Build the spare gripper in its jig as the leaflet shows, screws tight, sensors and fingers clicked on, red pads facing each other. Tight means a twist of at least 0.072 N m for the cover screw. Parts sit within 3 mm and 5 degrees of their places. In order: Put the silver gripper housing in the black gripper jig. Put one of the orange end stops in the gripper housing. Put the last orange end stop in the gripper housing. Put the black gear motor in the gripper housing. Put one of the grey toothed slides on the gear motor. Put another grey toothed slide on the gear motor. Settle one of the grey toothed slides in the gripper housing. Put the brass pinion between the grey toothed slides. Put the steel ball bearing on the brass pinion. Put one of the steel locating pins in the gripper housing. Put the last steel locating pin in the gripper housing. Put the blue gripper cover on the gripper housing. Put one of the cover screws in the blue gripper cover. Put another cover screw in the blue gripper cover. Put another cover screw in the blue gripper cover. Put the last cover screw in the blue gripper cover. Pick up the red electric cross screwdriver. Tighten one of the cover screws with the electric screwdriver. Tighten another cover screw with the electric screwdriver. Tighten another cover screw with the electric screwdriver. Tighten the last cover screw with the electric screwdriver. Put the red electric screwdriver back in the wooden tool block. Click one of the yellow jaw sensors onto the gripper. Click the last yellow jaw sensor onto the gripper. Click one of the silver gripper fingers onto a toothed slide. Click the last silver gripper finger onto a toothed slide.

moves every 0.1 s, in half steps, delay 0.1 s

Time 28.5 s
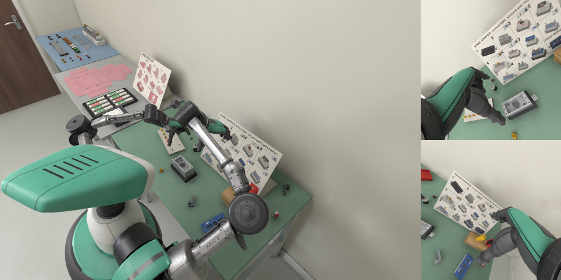C544 R496655412500600499577501564096t515488623i521606624m504606625r487607622l472604602e519630325 L457693457502600499422501438071t515512623i515396624m506456575r490460569l479462565e354667447

L498504504500502500500t500494501i500506501l501500497
L494508512500506500500t500489502i500511501
L488514520500510500500t500485501i500509500
L484520526500514500500t500487501
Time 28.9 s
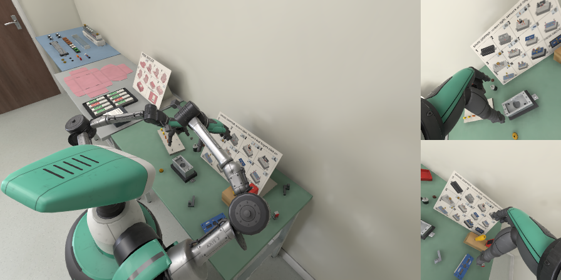C544 R496655412500600499577501564096t515488623i521606624m504606625r487607622l472604602e519630325 L457695459502600499420501440058t515505624i515406627m506456575r490460566l479461560e351665446

L482526530500518500500t500489500i500507499
L480528536500520500500t500489500i500510500
L476532544500524500500t500490500i500511500
L472536550502526500500t500491500i500511500
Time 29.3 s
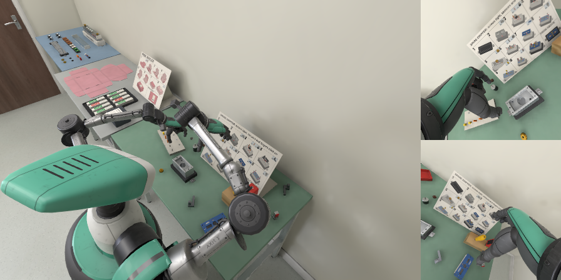C544 R496655412500600499577501564096t515488623i521606624m504606625r487607622l472604602e519630325 L453700465502600499414501450041t515491625i515415626m506456575r490460566l479461560e347663443

L471540552502526500500t500491500i500511500
L471540552500528500500t500492500i500513500
L471540552500528500500t500491500i500512500
L473540552502528500500t500489500i499507500
